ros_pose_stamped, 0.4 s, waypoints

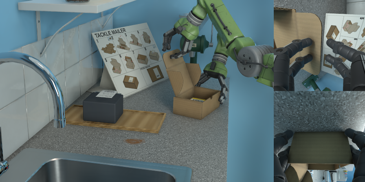R 441 -183 31, 13 53 -84, -98 19 -3, 98, tips 19 -57 147, 18 56 147, -18 63 146, -18 -62 146. L 577 -106 220, 56 -10 -82, 81 -14 57, 26, tips 18 20 146, 18 -21 146, -18 -21 146, -18 20 147. Base. Camera 103 1333 532, 38 -88 -30, -92 -40 1
right_pose: {position: {x: 0.4412, y: -0.1828, z: 0.0312}, orientation: {x: -0.613, y: 0.736, z: 0.170, w: 0.231}}
right_gripper: {position: 0.0977}
right_thumb: {thumb_x: 0.0187, thumb_y: -0.0573, thumb_z: 0.1472}
right_index: {index_x: 0.0184, index_y: 0.0564, index_z: 0.1471}
right_middle: {middle_x: -0.0184, middle_y: 0.0634, middle_z: 0.1462}
right_ring: {ring_x: -0.0184, ring_y: -0.0621, ring_z: 0.1463}
left_pose: {position: {x: 0.5775, y: -0.1059, z: 0.2201}, orientation: {x: 0.729, y: 0.615, z: 0.193, w: 0.230}}
left_gripper: {position: 0.0256}
left_thumb: {thumb_x: 0.0181, thumb_y: 0.0204, thumb_z: 0.1465}
left_index: {index_x: 0.0184, index_y: -0.0212, index_z: 0.1463}
left_middle: {middle_x: -0.0184, middle_y: -0.0211, middle_z: 0.1463}
left_ring: {ring_x: -0.0184, ring_y: 0.0205, ring_z: 0.1466}
base: {forward: 0.0000, left: 0.0000, turn_left: 0.000}

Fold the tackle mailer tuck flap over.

right_pose: {position: {x: 0.4412, y: -0.1827, z: 0.0315}, orientation: {x: -0.613, y: 0.736, z: 0.170, w: 0.231}}
right_gripper: {position: 0.0953}
right_thumb: {thumb_x: 0.0186, thumb_y: -0.0583, thumb_z: 0.1468}
right_index: {index_x: 0.0184, index_y: 0.0583, index_z: 0.1467}
right_middle: {middle_x: -0.0184, middle_y: 0.0577, middle_z: 0.1462}
right_ring: {ring_x: -0.0184, ring_y: -0.0573, ring_z: 0.1463}
left_pose: {position: {x: 0.5717, y: -0.1047, z: 0.2078}, orientation: {x: 0.728, y: 0.616, z: 0.193, w: 0.230}}
left_gripper: {position: 0.0143}
left_thumb: {thumb_x: 0.0181, thumb_y: 0.0157, thumb_z: 0.1462}
left_index: {index_x: 0.0184, index_y: -0.0160, index_z: 0.1463}
left_middle: {middle_x: -0.0184, middle_y: -0.0169, middle_z: 0.1467}
left_ring: {ring_x: -0.0184, ring_y: 0.0141, ring_z: 0.1466}
base: {forward: -0.0001, left: 0.0000, turn_left: 0.000}
